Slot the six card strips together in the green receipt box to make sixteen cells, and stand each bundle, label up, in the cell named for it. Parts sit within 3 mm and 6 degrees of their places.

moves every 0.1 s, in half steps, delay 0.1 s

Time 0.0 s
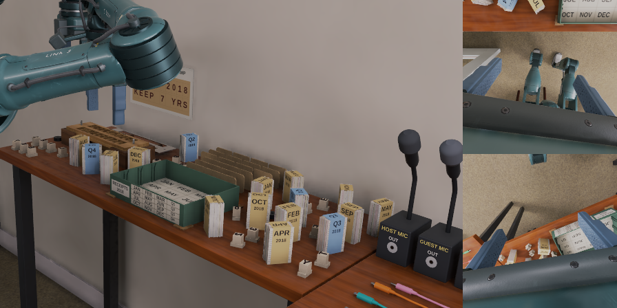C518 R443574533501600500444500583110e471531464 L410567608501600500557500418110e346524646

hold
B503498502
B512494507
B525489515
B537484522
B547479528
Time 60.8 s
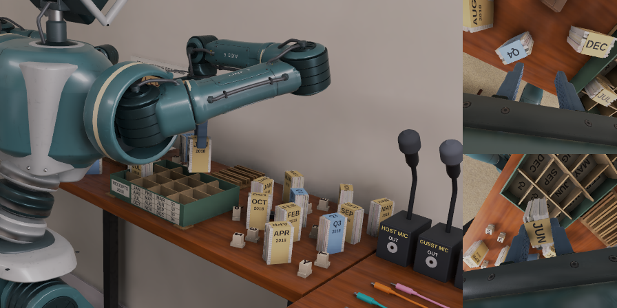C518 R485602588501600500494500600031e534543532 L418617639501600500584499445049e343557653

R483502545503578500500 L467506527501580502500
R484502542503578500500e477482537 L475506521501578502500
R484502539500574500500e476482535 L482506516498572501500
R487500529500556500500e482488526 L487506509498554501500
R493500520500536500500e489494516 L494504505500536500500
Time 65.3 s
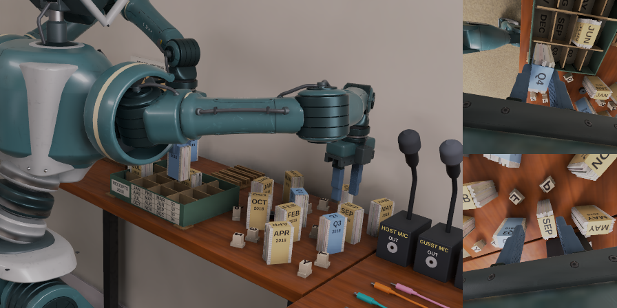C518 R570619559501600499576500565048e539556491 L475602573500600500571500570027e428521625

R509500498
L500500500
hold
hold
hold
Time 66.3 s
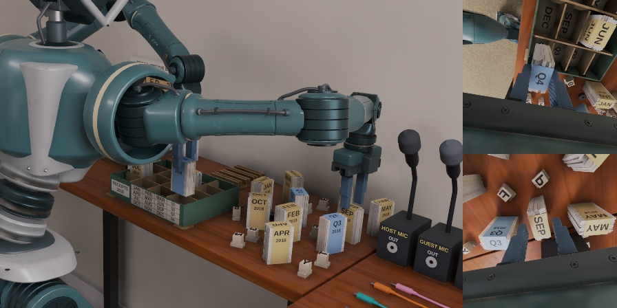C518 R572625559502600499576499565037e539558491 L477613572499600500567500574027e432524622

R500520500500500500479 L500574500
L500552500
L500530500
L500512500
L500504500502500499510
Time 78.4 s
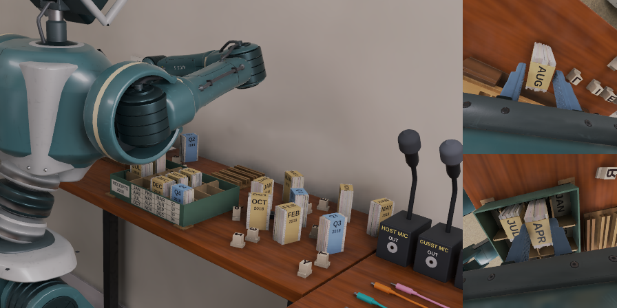C518 R456622623500600501567499574029e508551570 L399627662501600500410501543039e326564642

R501528502
R500512500
R500504500499502498510 L500500500
R500502500499502498504 L500492500
R500502500500500500500 L500478500
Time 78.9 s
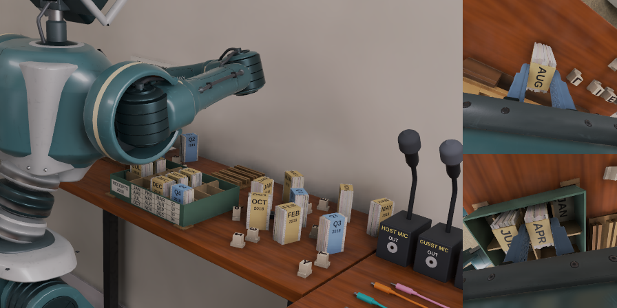C518 R456628623501600500568499574037e508555571 L398627662501600500410501543031e327564642

L500462500
R500496500 L502450499
R500488500 L502438499
R500478500 L502428499500502500500
R500464500 L508424491500506500500
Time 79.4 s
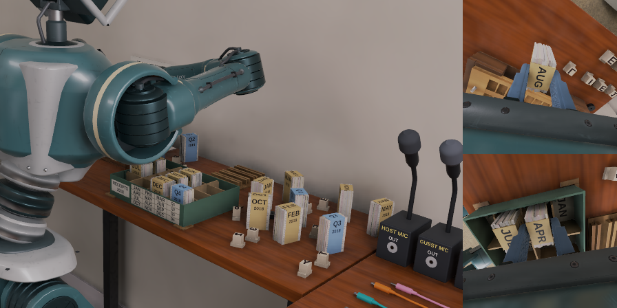C518 R456626623501600501567499574033e508554570 L398613662501600501410501543031e326563642

R503454498 L519428481500514500500
R521446485500494500500 L535442467500530500500
R544448462500488500515 L554456452500544500500
R577470439500478500500e567474433 L571478435498558501500
R601496418499472498500 L583494424498568501500
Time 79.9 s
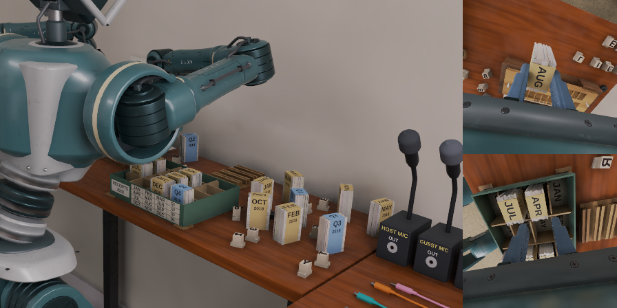C518 R462614618501600501563499578040e513549566 L407600654501600501423500564031e331558646

R612510410499468498500 L588502420500574500500e583444538
R614512409498468501500 L590502419499574498500e595440534
R614512409498468501500 L590504416499574498500e607446531
R613514407497468500500 L592504415499574498500e618454525
R616512407499468498500 L592504415499576498500e626462516
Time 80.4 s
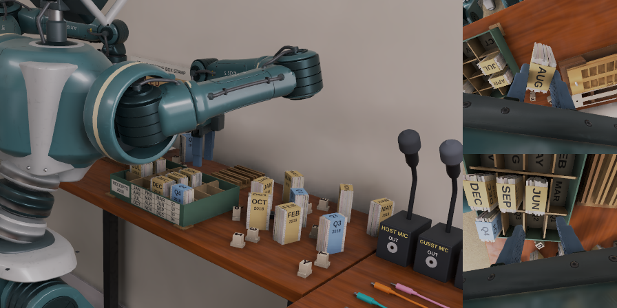C518 R494617592501600501536499593048e536550530 L431601630500600500486500599031e361541656

R612512410500468500500 L590502416499576498500e631470506
R608510413500470500500 L592504415499576498500e636480496
R596510422499472498500 L590502416500574500500e632484487
R572508442499480498500 L580502426499566498500e616490479
R546504464499488498500 L567502439499556498500
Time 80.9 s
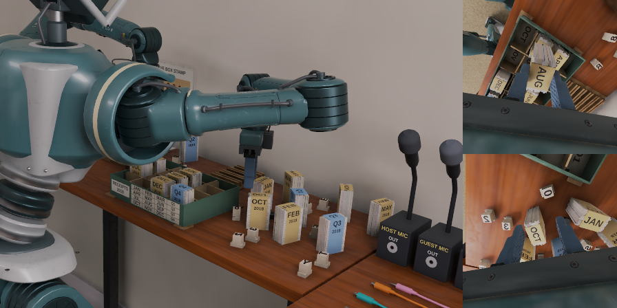C518 R518619572501600501513499599048e540554502 L452602611500600500546500589031e389536655

R521500485499494498500 L548502457499540498500
L530502473500524500500
R501500502 L513500488499510498500
hold
R500500500
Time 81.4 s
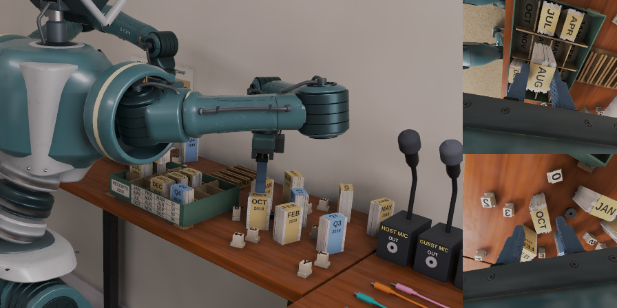C518 R522620568502600500509499600048e540556495 L460602602501600500567500574031e405536651

hold
R500502500500500500489 L500504500
R500512503 L500520500
R498524504 L502542499
R497534502498500501500 L503566500501500502500
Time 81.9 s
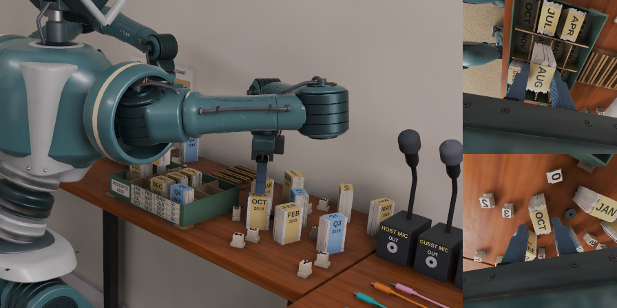C518 R522621569502600500509499600037e540556496 L460605602501600499567500574031e405537651

R498538501 L500584500
R501532502 L498588501
R500520500500500500478 L500576500
L500552500
R500502500 L500528500
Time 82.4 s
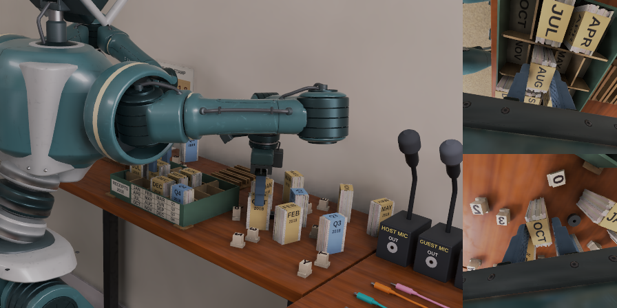C518 R522629569501600500509500600032e540559497 L461625602500600500567501574031e410547653

R500500500 L500512500
L500504500500500500510
R500494500 L500504500500500500505
R500486500 Le502492496
R500478500
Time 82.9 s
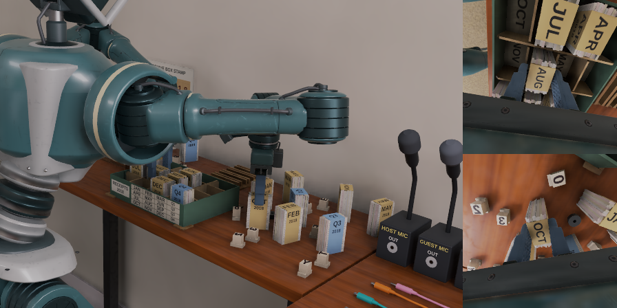C518 R522627569501600500509500600026e540559497 L461627602500600500567500574036e411548653

R500474500 L500496500
R500464500e498482494 L500490500
R500454500e498480491 L500480500
R500444500e497476492 L500468500
R498438501 L501458504500502500500
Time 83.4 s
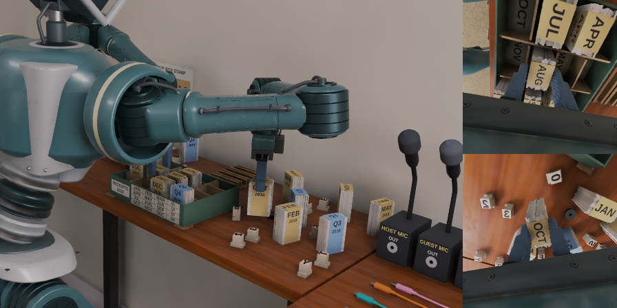C518 R522617569501600500509500600026e540555496 L461623602501600500567500574036e410545652

R492434503 L501450519500512500500
R482434506500504500500 L508446541500524500513
R463440514500508500500 L512468581500546500500
R443450524500512500500 L518492616500566500500
R418472538500518500500 L518508633501576502500
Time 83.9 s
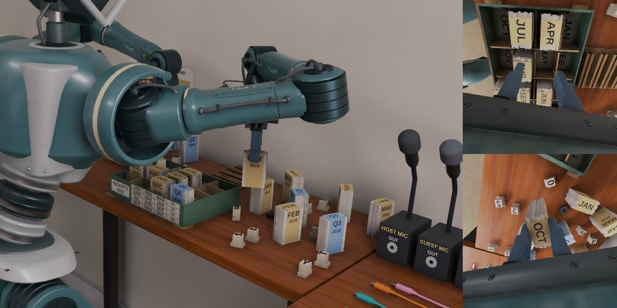C518 R517602571501600500513500599026e539549498 L463614614501600500583499556049e404543655

R402494545500524500500e493464582 L521510633501580502500
R391504548501526502500e484460596 L521510633503582500500
R390504549501526502500e475466605 L521510633502584499500
R387504549501526502500e468472608 L520510629502584499500
R388504550500526500500e457474611 L520508622503582500500
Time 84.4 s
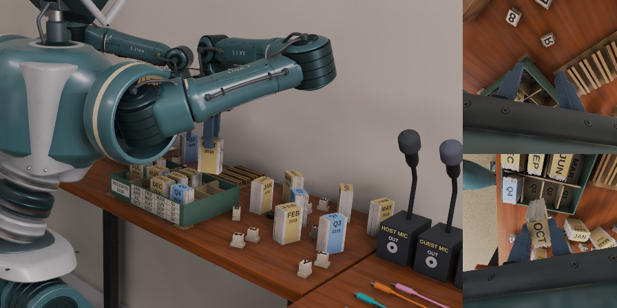C518 R487601585501600500536499593026e534539526 L470616652501600500598499480049e395552659

R385504550500526500500e446474612 L521508619503582500500
R385504553501528502500e435476607 L519508613503582500500
R385504553501528502500 L518508599503576500500
R386502551501526502500 L516506580504566499500
R393502547501524502500 L512504551503546498500
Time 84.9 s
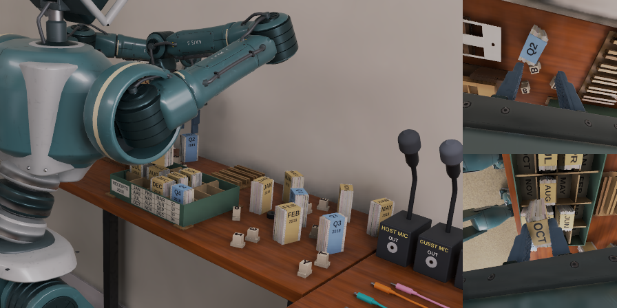C518 R457602598501600500557500582026e517533554 L474618679502600502564500423049e402558658

R403502544503524500500 L509502528502530499500
R428502533503518500500 L506500511
R454502522501510502500
R480500510 L502500499
R492500503500502500500
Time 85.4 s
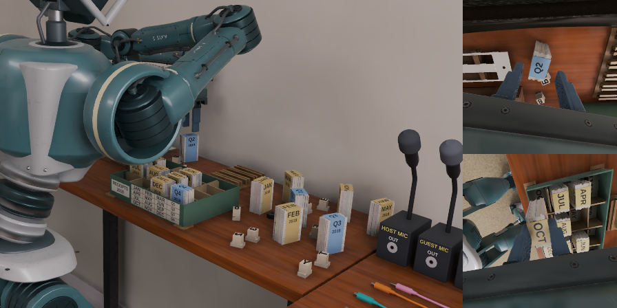C518 R441603606500600501567499574026e504532565 L475619683502600502554501416049e404559658

hold
hold
R501520502 L497512500498504501489
R501542502 L496524498498508501500
R500570500498500501500 L497536500498506501500
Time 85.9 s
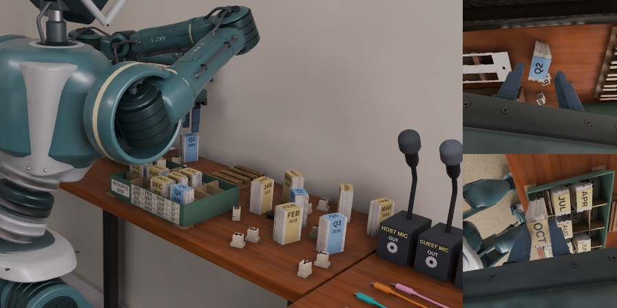C518 R440607606500600501567499574026e503534567 L475621683502600502551500414038e404560658

R500584500 L500538500
R500584500e491532519 L500530500
R500574500e492528516 L500520500500500500479
R500552500
R500530500 L500502500
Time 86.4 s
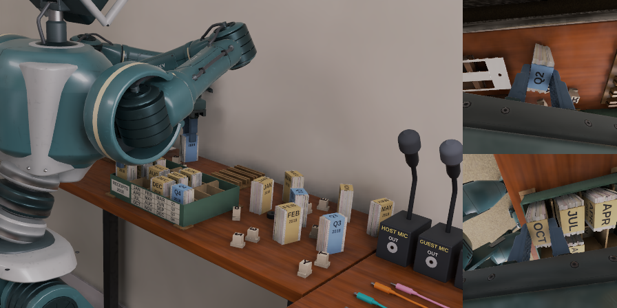C518 R440626606500600500567500574026e502543572 L475627683502600501551500414028e404563658

R501512502
R500504500500500500510 L500500500
R500502500500500500505 L500488500
L500472500
L500450500
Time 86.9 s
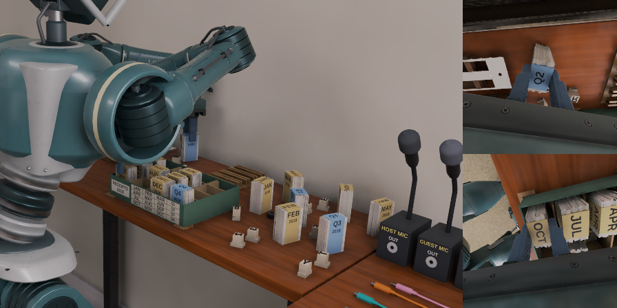C518 R440628606500600500567500574026e502543572 L475626683502600501551500414028e404563658

R500500500 L500434500
R500490500 L502418499
R500478500 L500410497500496500500
R500464500 L504416485500480500500e504452492
R503454498500498500500 L507430472500458500500
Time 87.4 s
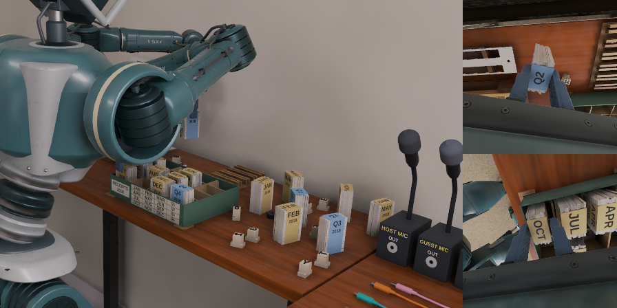C518 R440625606500600500567500574031e502543572 L475607683502600501553500415028e404555657

R520444490500494500500 L509460458498438501500
R543446478500488500518 L509488451497426500500
R579466459500478500500 L511502447499420498500
R609492442500468500500 L511502447499416498500
R626506435500464500500e599508398 L514500448499416498500
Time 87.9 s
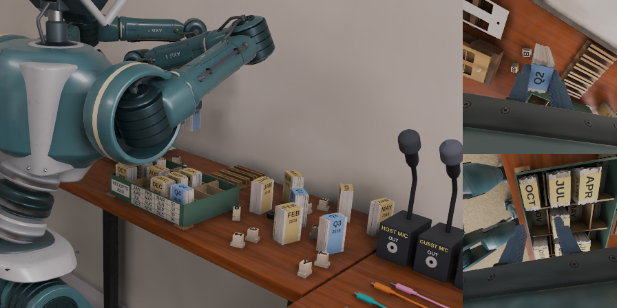C518 R452614600500600501558500582048e511537563 L477600671502600501592499460028e403548656

R626508435499462498500e590512389 L511500447498418501500
R626506435499462498500e581516378 L510500446498418501500
R626508435497462500500e572520368 L512500446499418498500
R626508435497462500500e556526364 L512502446499416498500
R624508436500464500500e540530362 L511502447499418498500
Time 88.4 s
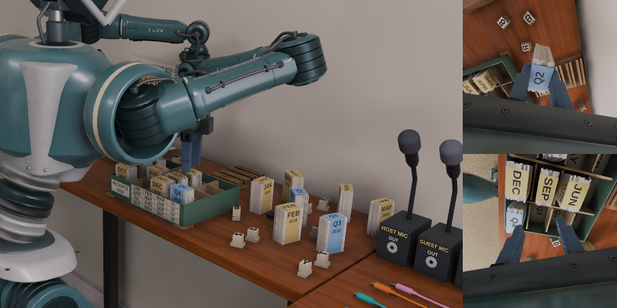C518 R485615582500600500527500596049e533541532 L480600657502600501594498533028e404545655

R623506437500464500500 L511500447499418498500
R624506436499462498500 L511500447500416500500e513478488
R624506439499462498500 L511500447498418501500e517476485
R624506439499462498500 L511500447497418500500
R622506440499464498500 L511502447499418498500
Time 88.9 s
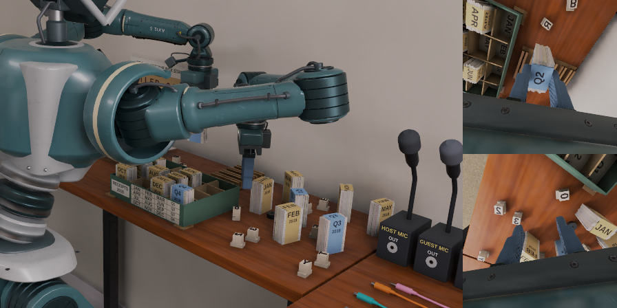C518 R520617563500600500491500600049e538552491 L483601641501600500541500591028e408539651

R622506440499464498500 L512500449500418500500
R621506441500462500500 L511500447500418500500
R621506441502462499500 L511500447499416498500
R608506445500466497500 L511502447499418498500e522474476
R594504453499470498500 L511500447497418500500
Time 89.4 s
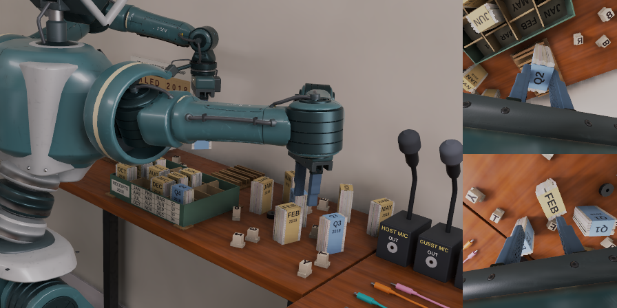C518 R550619547500600500460500592049e533559474 L485601628502600500469501595028e413534647

R568504467499476498500 L511500447498418501500
R541502482499486498500 L511500447498418501500
R520500493500494497500 L512502446500418500500
L511500447499418498500
L511500447499418498500
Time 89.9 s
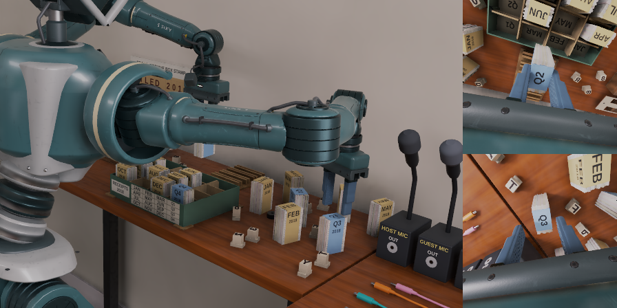C518 R561619542501600499449501586049e532560472 L488601614502600500413501549028e419528639

L511500447498418501500e524470458
Re500490503 L511500444498418501500
L512500446500416500500
L511500447499416498500
L511500447497418500500
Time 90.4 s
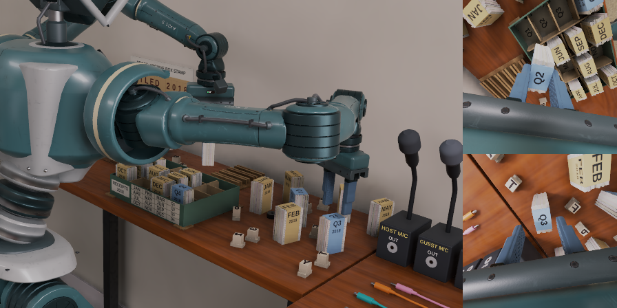C518 R561619542502600499449501586049e532559472 L490602601501600500401501484028e424522630

L511500447497420500500
L510500450498426501500
L507500462500442500500
L507500475500462500500
L502500489500480500500
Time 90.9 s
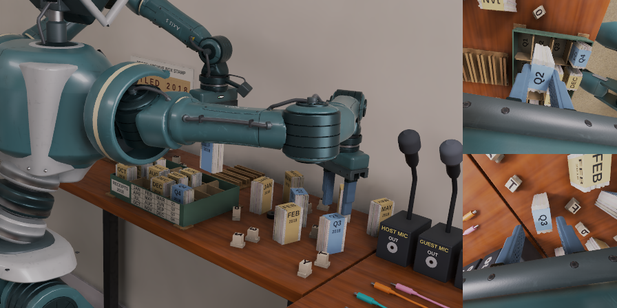C518 R561619542502600499449501586049e532559472 L492602589501600499429500430028e429517617

hold
hold
hold
R497512502500506500489 L500520500
R495524506500510500500 L497544500
R496536505498508501500 L497570500
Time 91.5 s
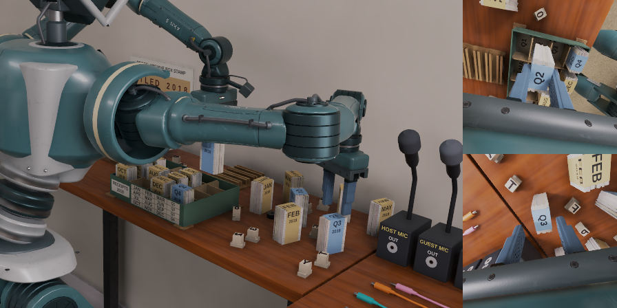C518 R560620542502600499451501587049e533559472 L492603589501600499433500426028e430516616

R500538503500504500500 L500584500
R500532500 L500588500
R500520500500500500479 L500576500
R500510500 L500552500
L500528500
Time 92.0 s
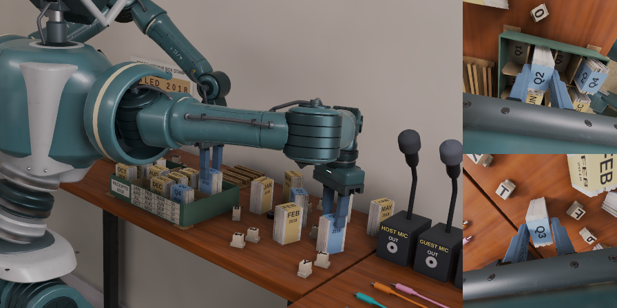C518 R560628543501600499454502589029e533560474 L492623588501600499433500426028e437525615

L501512502
R500500500 L500504500500500500510
R500488500 L500504500502500499505
R500470500
R500446500
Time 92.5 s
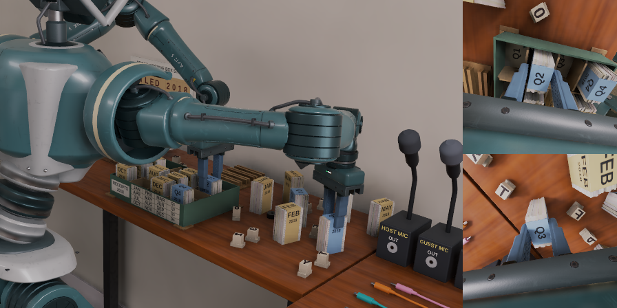C518 R560627543501600499454502589027e533560473 L492627588501600499433500426033e439526615

R500430500 L500498500
R500416500 L500490500
R494408502500502500500 L500480500
R471414514500512500500 L500466500
R441432528500526500500 L498454504
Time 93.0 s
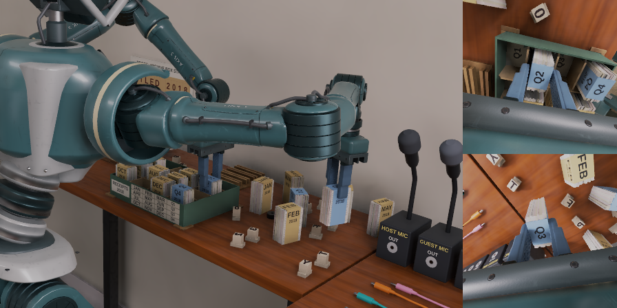C518 R559607543501600499455501589027e533557473 L492625588501600500433501426033e437524615

R407462546500544500500e507472527 L483442517498498501500
R383490557500554500500e510470534 L462438536
R372504562500560500500e514468549 L431452565500500500500
R371506565501560502500e515464564 L406470589501500502540
R371506565501562502500e514458579 L393480601501500502540
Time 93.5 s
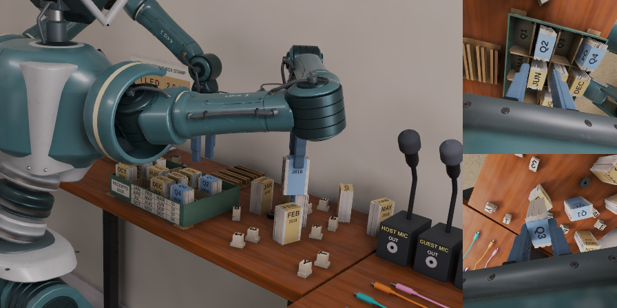C518 R536600555502600499491501600027e535551480 L485612596501600499433500426033e427516621

R371506565501562502500e509454593 L391480602501500502540
R370506563501562502500e502450608 L391480602501500502540
R370506563501560502500e492448618 L390482603500500503540
R381504561501556502500e482452617 L390480603500500503540e365510550
R396504554501548502500e475460605 L389482602500500503538e352544559
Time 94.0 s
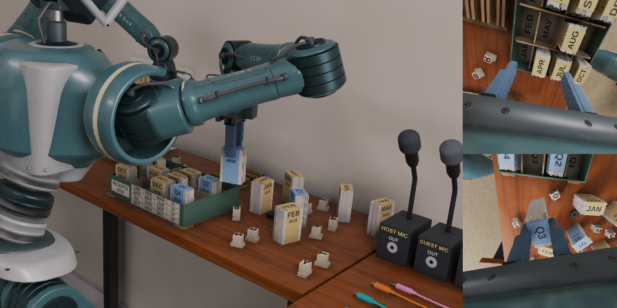C518 R503602572502600499544500590027e536538506 L457607622501600499433500426072e396510637

R425502540503536500500 L390482601e343578563
R452502526501522502500 L389484602e343604553
R478502511501510502500 L395482597e359614534
R492502503501504502500 L404484588502498503500e386610517
R500500500 L425490567e425586506
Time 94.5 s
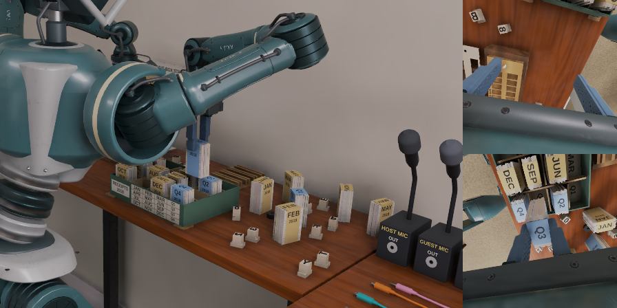C518 R485603581501600500567499574027e532531524 L428601650502600499432500426110e351537651

L450494544e457552499
L477496522e484524499
L494498509500500503500
hold
hold
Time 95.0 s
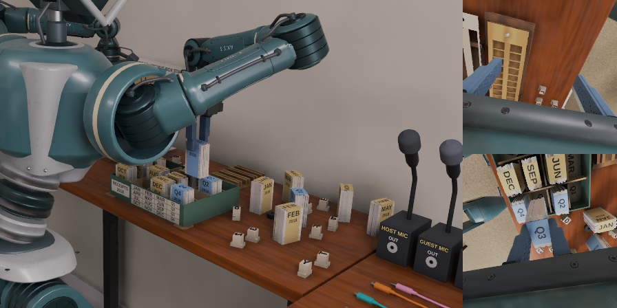C518 R485603581501600500567499574027e532531524 L419600658500600500433500426110e345544651

R500520500
R500542500
R500570500
R500584500
R500586500
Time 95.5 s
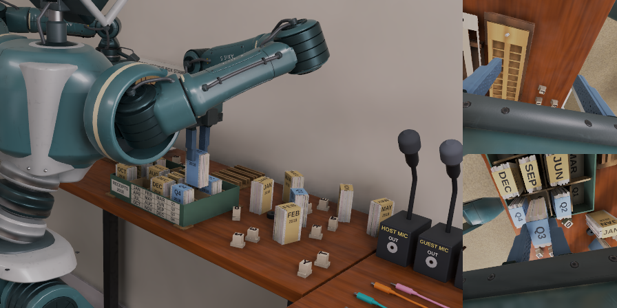C518 R485613581501600500567499574027e533537528 L419600658500600500433500426110e345543651

R500576500e505530524
R500552500
R500528500
R500512500
R500504500500500500510
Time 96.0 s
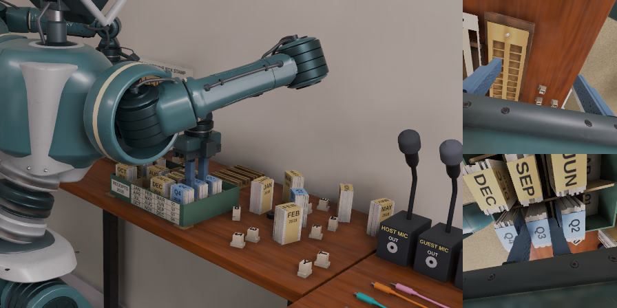C518 R485627581500600501567499574027e534542531 L419600658500600500433500426110e345543651

R500502500500500500505
hold
hold
hold
R502490499
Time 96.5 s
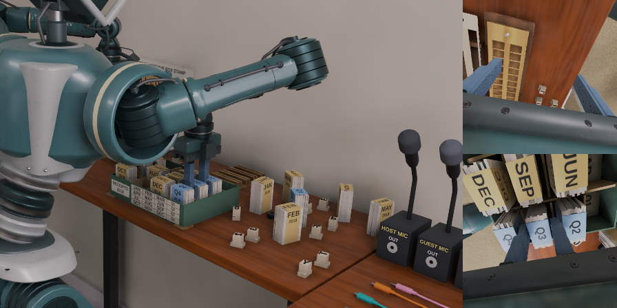C518 R485628581500600501567499574032e534543532 L419600658500600500433500426110e345543651

R500478500
R500464500
R502454499500498500500
R519446489500486500500
R542448476500472500517
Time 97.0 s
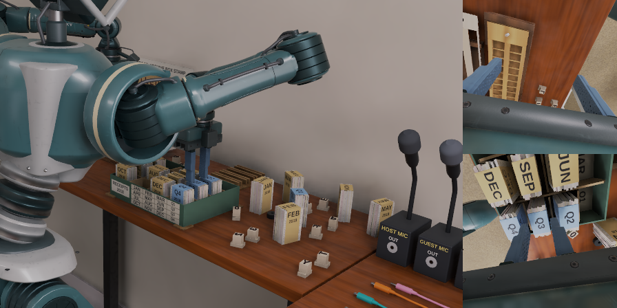C518 R486619581500600501566499575032e534540529 L419600658500600500433500426110e345543651

R578472460500448500500
R605498447498428501500e525532379
R618514438498418501500e516544374
R619514439499416498500e505542382
R617516439499414498500e496544394
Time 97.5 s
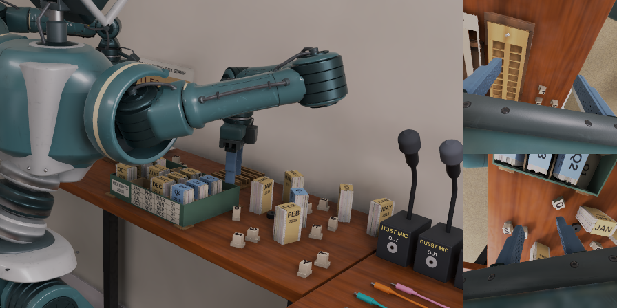C518 R510616568500600500516500599049e538544503 L419600658500600500433500426110e345543651

R612514443499416498500e490540408
R601514448499422498500e487534425
R584512458500432497500e487528445
R559510472499450498500e491516464
R535506484499468498500
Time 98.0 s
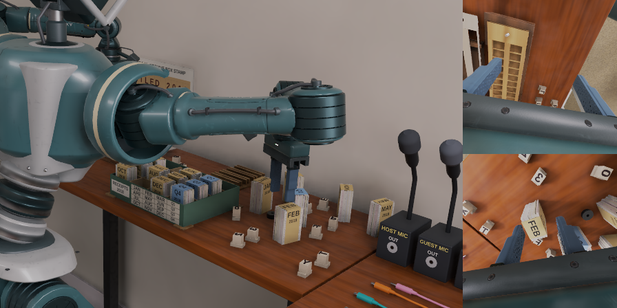C518 R535619554501600500451500587049e535554480 L419600658500600500433500426110e345543651

R515502494499484498500
hold
hold
R498500501500500500500
R500502503500500500493
R498512504500504500500
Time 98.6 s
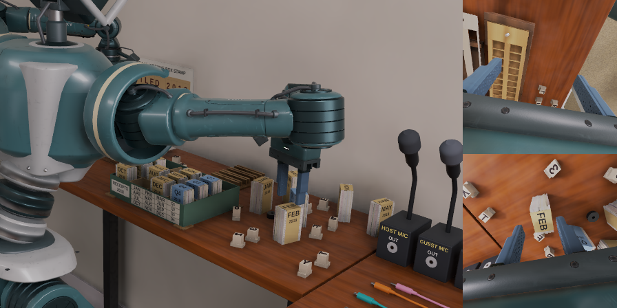C518 R538619553501600499443501582049e535555478 L419600658500600500433500426110e345543651

R499524506500506500500
R500534503500504500500
R500536503
R500530500
R500520500500502500479
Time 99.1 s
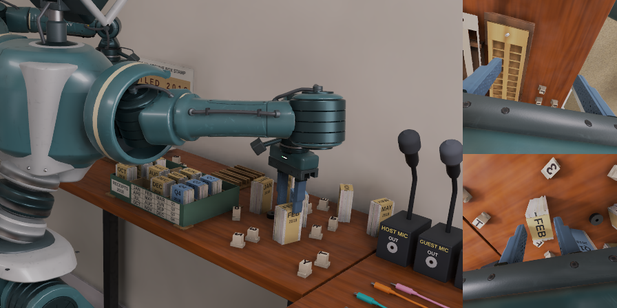C518 R537626554501600499445501583042e536556480 L419600658500600500433500426110e345543651

R500510500
hold
hold
R500498500
R500486500
